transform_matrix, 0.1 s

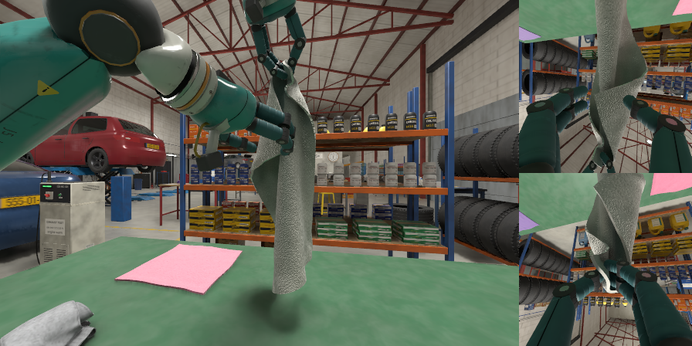R 610 20 1318, 71 -26 -66, 30 95 -5, 0, tips 0 -6 146, 12 6 147, -12 5 148. L 535 53 1152, 87 -41 -28, 42 91 -2, 50, tips 0 34 145, 12 -33 147, -12 -34 146. Base. Head 9 0. Camera 197 13 1104, 99 15 0, 15 -99 0
right matrix: -0.641 0.302 0.705 0.610 0.162 0.952 -0.259 0.020 -0.750 -0.052 -0.660 1.318; gripper: 0.000; thumb: 0.000 -0.006 0.146; index: 0.012 0.006 0.147; middle: -0.012 0.005 0.148
left matrix: -0.267 0.420 0.867 0.535 0.099 0.907 -0.409 0.053 -0.959 -0.023 -0.284 1.152; gripper: 0.050; thumb: 0.000 0.034 0.145; index: 0.012 -0.033 0.147; middle: -0.012 -0.034 0.146
base: 0.000 0.000 0.000
head: 0.150 0.001

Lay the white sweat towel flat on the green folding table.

right matrix: -0.641 0.302 0.706 0.610 0.163 0.952 -0.259 0.020 -0.750 -0.051 -0.659 1.318; thumb: 0.000 0.019 0.131; index: 0.012 -0.013 0.137; middle: -0.012 -0.015 0.137
left matrix: -0.303 0.347 0.887 0.541 0.100 0.938 -0.333 0.039 -0.948 -0.012 -0.319 1.164; thumb: 0.000 0.035 0.145; index: 0.012 -0.033 0.146; middle: -0.012 -0.034 0.147
head: 0.152 0.001
